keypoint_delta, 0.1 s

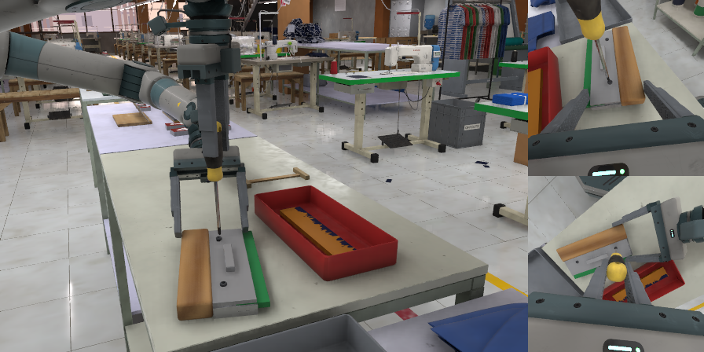R -84 193 750, 0 100 0, 36 0 93, 31. L -103 353 780, 11 64 -76, -99 0 -14, 111. Base. Camera 389, -1 31 95, 100 2 0

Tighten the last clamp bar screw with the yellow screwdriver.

R500500502523500529475500472 L500500500505500501496500500
